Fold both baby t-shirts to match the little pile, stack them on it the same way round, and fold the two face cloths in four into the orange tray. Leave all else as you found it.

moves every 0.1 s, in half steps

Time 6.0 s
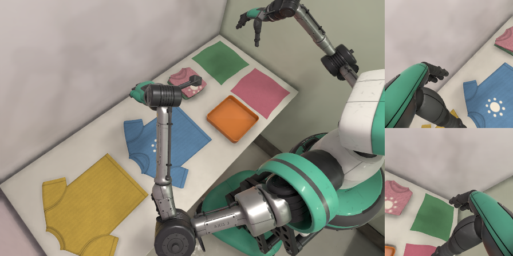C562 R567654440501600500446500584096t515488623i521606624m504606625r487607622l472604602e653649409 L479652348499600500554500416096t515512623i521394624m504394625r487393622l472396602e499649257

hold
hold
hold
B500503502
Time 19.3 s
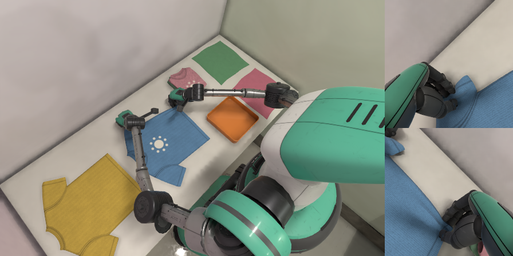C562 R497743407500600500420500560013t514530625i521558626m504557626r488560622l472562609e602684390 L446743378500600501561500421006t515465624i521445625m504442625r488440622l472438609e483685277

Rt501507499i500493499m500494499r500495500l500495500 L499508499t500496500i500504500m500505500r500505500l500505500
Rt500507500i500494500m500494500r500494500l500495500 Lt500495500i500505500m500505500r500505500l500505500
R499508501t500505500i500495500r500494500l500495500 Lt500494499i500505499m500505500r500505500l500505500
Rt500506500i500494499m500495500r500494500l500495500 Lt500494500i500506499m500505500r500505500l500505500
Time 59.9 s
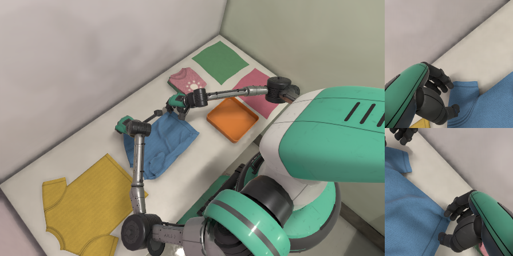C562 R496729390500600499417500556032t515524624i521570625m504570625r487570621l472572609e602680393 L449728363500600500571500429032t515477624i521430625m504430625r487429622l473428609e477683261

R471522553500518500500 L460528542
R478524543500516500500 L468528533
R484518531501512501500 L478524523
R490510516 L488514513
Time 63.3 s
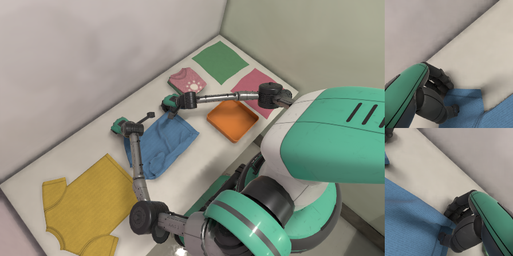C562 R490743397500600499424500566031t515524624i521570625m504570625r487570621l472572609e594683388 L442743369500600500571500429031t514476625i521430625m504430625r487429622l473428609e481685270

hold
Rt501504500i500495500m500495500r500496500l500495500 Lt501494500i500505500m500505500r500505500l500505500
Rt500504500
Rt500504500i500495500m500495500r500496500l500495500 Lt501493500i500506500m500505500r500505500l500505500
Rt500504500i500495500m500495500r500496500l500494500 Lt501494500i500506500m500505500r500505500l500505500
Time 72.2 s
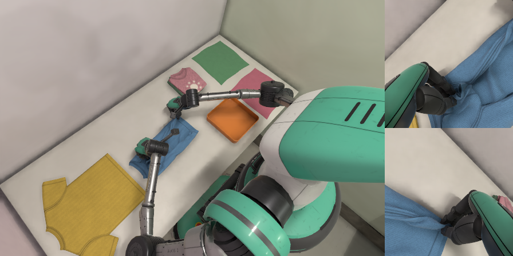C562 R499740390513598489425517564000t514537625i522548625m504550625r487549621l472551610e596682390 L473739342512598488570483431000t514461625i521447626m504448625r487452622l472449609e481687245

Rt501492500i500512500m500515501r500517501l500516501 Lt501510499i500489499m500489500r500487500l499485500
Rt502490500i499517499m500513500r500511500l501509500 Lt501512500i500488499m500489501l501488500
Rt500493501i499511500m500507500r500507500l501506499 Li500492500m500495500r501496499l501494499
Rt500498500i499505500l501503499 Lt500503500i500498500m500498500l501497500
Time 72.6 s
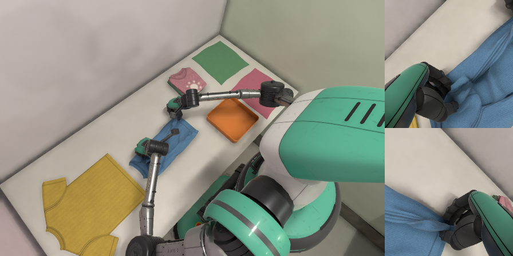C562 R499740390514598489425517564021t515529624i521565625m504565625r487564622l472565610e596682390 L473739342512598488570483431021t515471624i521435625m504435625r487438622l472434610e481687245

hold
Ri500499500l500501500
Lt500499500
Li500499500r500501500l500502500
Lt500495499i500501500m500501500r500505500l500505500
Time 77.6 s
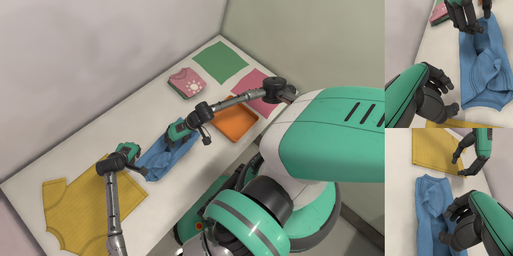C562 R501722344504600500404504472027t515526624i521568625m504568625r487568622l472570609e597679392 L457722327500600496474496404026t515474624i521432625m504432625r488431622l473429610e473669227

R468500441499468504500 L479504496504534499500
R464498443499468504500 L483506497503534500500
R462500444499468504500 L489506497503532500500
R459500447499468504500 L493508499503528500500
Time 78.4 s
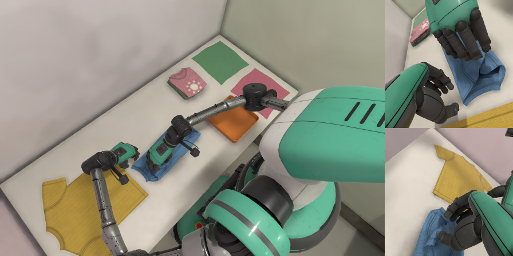C562 R485725321501600500425500433027t515526624i521568625m504568625r487568622l472570609e575679381 L453727327500600500441500420026t515474624i521432625m504432625r488431622l473429610e472672236

R458540457500480500500 L509530503500506500500
R464534465501484501500 L509526503
R473526474500488503500 L509520503500504500500
R487516485
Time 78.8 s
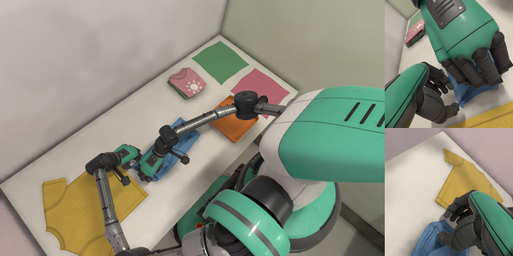C562 R478732314501600500434501425027t515526624i521568625m504568625r487568622l472570609e566680372 L455733328500600500438500422026t515474624i521432625m504432625r488431622l473429610e473675237

L503502500
R500500500500498500500
hold
R500498500500500500500
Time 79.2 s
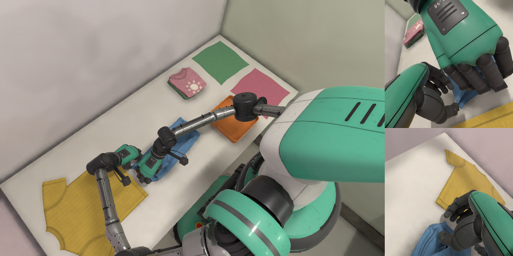C562 R477733313501600500435500424027t515526624i521568625m504568625r487568622l472570609e566681371 L455733328500600500438500422026t515474624i521432625m504432625r488431622l473429610e473675237

hold
hold
R500508500 L501508499
R499516499 L501516499
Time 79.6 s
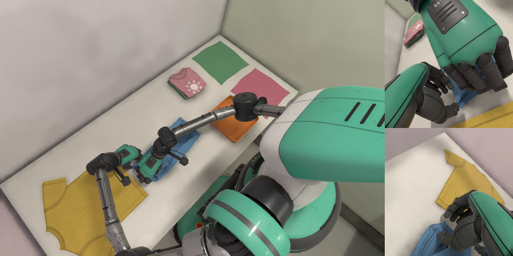C562 R477734313501600500435500424027t515526624i521568625m504568625r487568622l472570609e566681371 L455734328500600500438500422026t515474624i521432625m504432625r488431622l473429610e473675237

R497520497 L503522497
R496518499 L501520496
R496518499 L501520496
R497518497 L500520497
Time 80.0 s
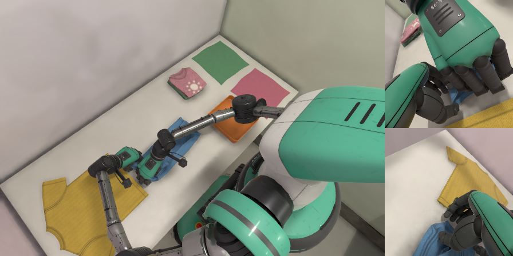C562 R476738312501600500435500424027t515526624i521568625m504568625r487568622l472570609e565682369 L456738327500600500438500422026t515474624i521432625m504432625r488431622l473429610e474676237

R497520497 L501520499
R497518497 L503518497
R499512499 L500512497
L500504497
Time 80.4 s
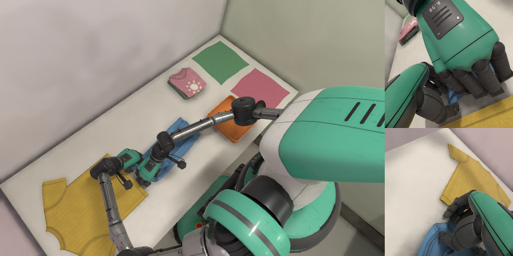C562 R476741312501600499435500424027t515526624i521568625m504568625r487568622l472570609e565683367 L456742326500600500438500422026t515474624i521432625m504432625r488431622l473429610e475678238

hold
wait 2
R500500500 L500500500
R500502500 L500502500
R500504500 L500504500
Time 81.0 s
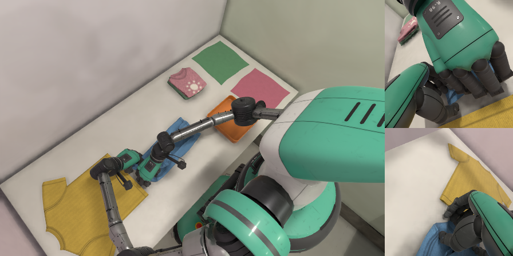C562 R476742312501600500435500424027t515526624i521568625m504568625r487568622l472570609e565683367 L456742326500600500438500422026t515474624i521432625m504432625r488431622l473429610e475678238

R500506500 L500506500
R500508500 L500508500
R501508499 L500508500
R501508499 L500506500
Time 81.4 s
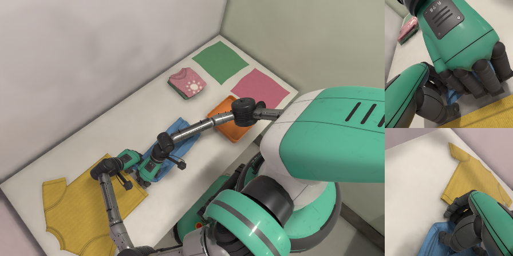C562 R476743312501600500435500424027t515526624i521568625m504568625r487568622l472570609e565683367 L456743327500600500438500422026t515474624i521432625m504433625r488431622l473429610e475678238

L500506500
Li500500501m500499501
R500508500t501500500
Li500499501
hold
hold
R500506500 Lm499498501
Rt502500501 Li501498500
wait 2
Lm500498501
Rt501504500i500497500m500497500r500497500l500497500 Lt500498500i500501500m500501501r500503500l500503500
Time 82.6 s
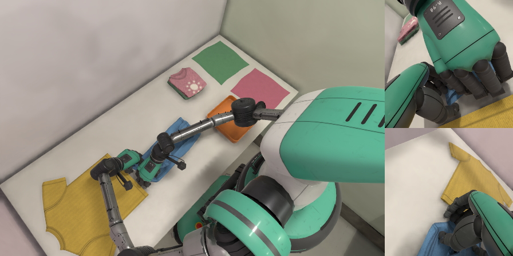C562 R476743312501600500435500424028t515526625i521568625m504568625r487568622l472570609e565683367 L456743327501600500438500422026t515474624i521433625m504433625r488431622l473429610e475678238

Rt500506500i500495500m500495500r500495500l500495500 Lt500496500i500504500m500504500r500505500l500505500
Rm500495500r500495500l500495500 Lm500505500r500505500
Rt500506500i500495500m500495500r500495500l500495500 Lt500497500i500504500m500505500r500505500l500506500
R500506500t500506500i500495500m500495500r500495500l500495500 Lt500497500i500504500m500504500r500505500l500506500
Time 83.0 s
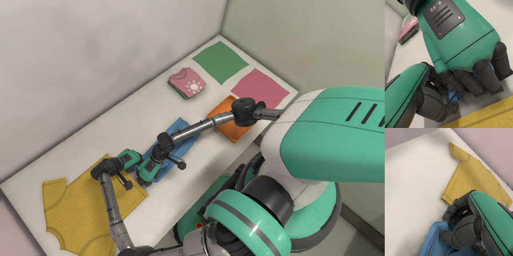C562 R476743312501600500435500424018t515530625i521563625m504563625r487563622l472565609e565683367 L456743327501600500438500422018t515470624i521437625m504437625r488437622l472435610e475678238

Rt500506500i500495500m500495500r500495500l500495500 Lt500497500i500504500m500504500r500505500l500506499
Rt501507500i500495500m500494500r500495500l500495500 Lt500497500i500504500m500504500r500505500l500506499
Rt501507499i500495500m500494500r500495500l500494500 Lt500497500i500504500m500504500r500505500l500506500
Rt501507499i500495500m500494500r500494500l500494500 Lt500497500i500504500m500504500r500505500
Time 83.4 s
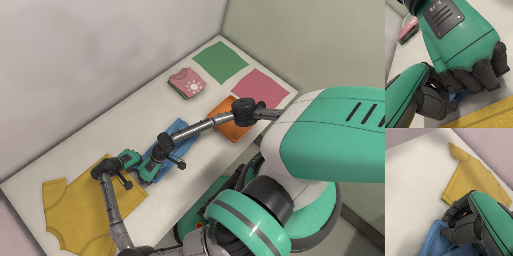C562 R476743312501600500435500424006t515536625i521557626m504556626r487557622l472558609e565683367 L456743327500600500438500422010t515467624i521442625m504442625r488443622l472443609e475678238

Rt500507500i500494500m500494500r500494500l500494500 Lt500496501i500503501m500504501r500505500l500505500
Rt500505500i500494500m500494500r500494500l500494500 Li500503501m500503501r500505500l500506500
R500508500t500502499i500493498m500494499r500494500l501495500 Lt499495500i500504500m500504500r500505500l500506500
Rt501508497i500495498m501497498 Lt499493499i500506499m500505500r500506500
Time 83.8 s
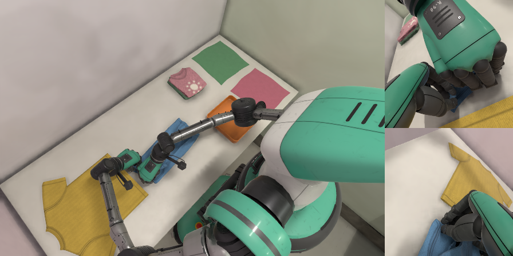C562 R476743312500600500435500424000t515538626i521551626m503550626r487550622l472551610e565683367 L456743327500600500438500422002t515463625i521446626m504446625r488449622l472449610e475678238

R500508500t501517495i499492497m501496498 Lt500493499i500506499m500505500
R501506501t502525491i499490496m501495497 Lt500493500m500505500
Rt503526490i499489495 Lt500496500m500503500
Lt501489496i499505498m501503498
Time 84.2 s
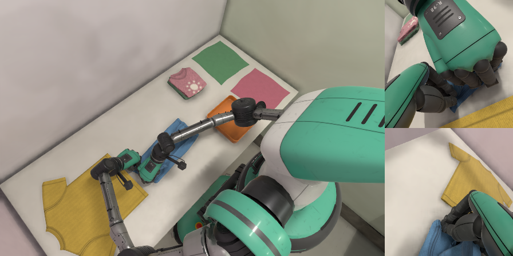C562 R476743312501600500435500424000t514542624i521546624m504549625r487547622l473549609e565684367 L456743327500600500438500422000t514461626i521450625m504450626r488453622l472451609e475678238

R500506500t503522491m500494497 Lt502480492i499509496m501505497
R500508500 Lt503475490i499511496m501507497
hold
Li498510496
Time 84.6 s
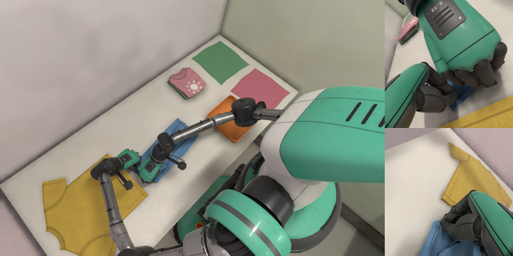C562 R476743312500600500435500424000t513543624i522548625m503549625r487547622l473549609e565684367 L456743327500600500438500422000t515457624i522452625m504449626r488453622l472451609e475678238

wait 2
L500506497i498511495
hold
Li499512495
hold
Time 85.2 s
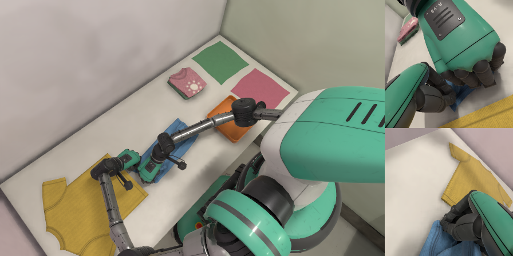C562 R476743312500600500435500424000t513543624i522548625m503550625r487547622l473549609e565684367 L456743326500600500438500422000t514457624i520450626m504450626r488453622l472451609e475678238

hold
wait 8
R500500503501500499500 L500502500501500499500
R500494503503500497500 L499496501
R499490504504500499500 L499492501503500497500
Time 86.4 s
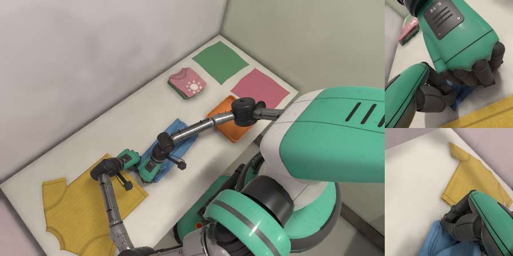C562 R476742312501600501435501424000t513544624i522548625m503550626r487547622l473549609e565683367 L456742327501600501438501422000t514457624i521450625m504450626r488453622l472451609e475678238

R500486503504500499500 L499488501504500496500
R501484504 L500486500
R501484501503500497500 L500484500504500499500
R500486503 L500484503504500499500
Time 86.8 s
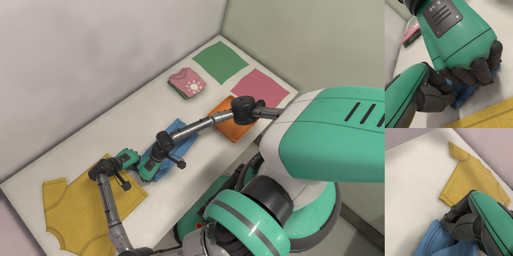C562 R476740313502600503435504424000t513544624i522548625m503550626r487547622l473549609e564682368 L456740327503600503438504422000t514456624i521450626m504449627r488453622l472451609e475677237

R500486503503500497500 L500488503504500496500
R500490503 L500492503
L500496500
hold
hold
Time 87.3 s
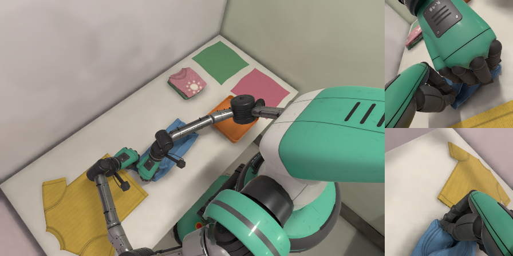C562 R476738313504600504435506424000t513544624i522548625m503550626r487547622l473549609e564681368 L456738327504600505438507422000t514456624i521450626m504449627r488453622l472451609e475677237

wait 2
R501492501499500501500 L501492501499500501500
R503484503 L504482504
R507474507497500503500 L507470507497500503500
R510468507496500504500 L510464510497500503500
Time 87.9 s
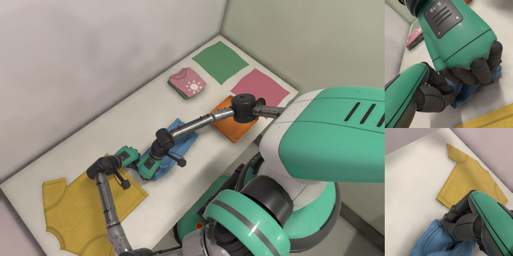C562 R477735314502600503435504424000t513544624i522548625m503550626r487547622l473549609e565680370 L456735328503600504438505422000t514456624i521450626m504449627r488453622l472451609e474676236

R512464511494500506500 L513460512496500504500
R514464514493498504500 L516460515496500504500
R516464515493498504500 L516460518494500503500
R517466517493500504500 L517464519494500503500
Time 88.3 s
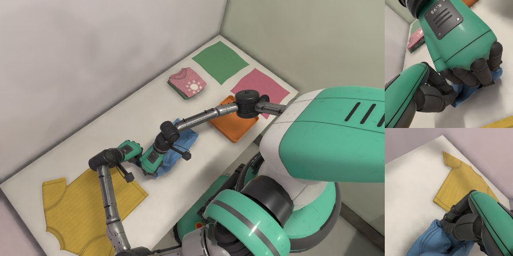C562 R479728317499600499435498424000t513544624i522548625m503550626r487547622l473549609e569680375 L459727331501600501438501422000t514456624i521450626m504449627r488453622l472451609e473674237

R519468521494500506500 L520464522494500506500
R520468522493500507500 L525466526493500507500
R523468525492500506500 L526466531490500507500
R526468528493500504500 L527468532490500507500
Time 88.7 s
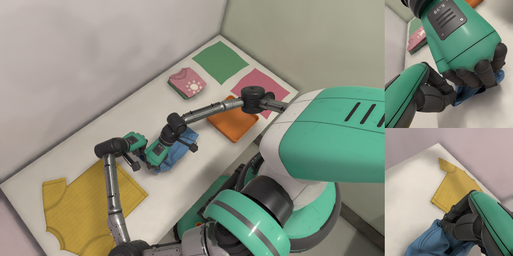C562 R483721321494600494435492424000t513544624i522548625m503550626r487547622l473549609e575680380 L463720336496600495438494422000t514456624i521450626m504449627r488453622l472451609e471673242

R526470531493500504500 L529470533493500507500
R526472531494500506500 L529476533493500507500
R527478532494500506500 L530480535492502506500
R529484533493500504500e543496525 L530484535490502507500
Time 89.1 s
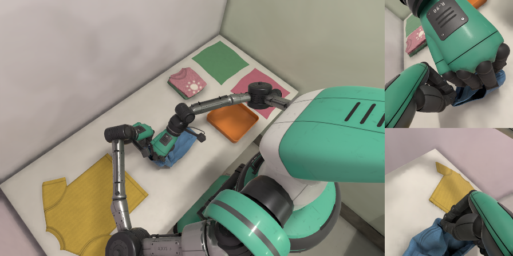C562 R488715327490599490436486425000t513544624i522548625m503550626r487547622l473549609e583680386 L468715343492599490438487422000t514456624i521450626m504449627r488453622l472451609e470673250

R530492535493500504500 L532490536492500509500
R530496535492500506500 L530496538492500509500
R530502535492500506500 L532500536492500509500
R532504536493500507500 L532502536492500509500
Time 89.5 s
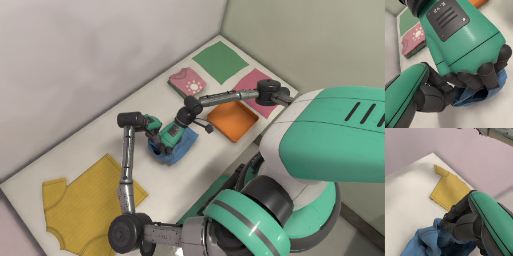C562 R494714334486598484436479426000t513544624i522548625m503550626r487547622l473549609e592680390 L474713350486598483439478424000t513456624i521450626m504449627r488453622l472451609e470673260

R533504538493500507500 L533504535490500507500
R533504538493500507500 L533504538490500507500
R532506539492500506500 L533506538492500509500e509492554
R533508538492500506500 L533506538492500509500
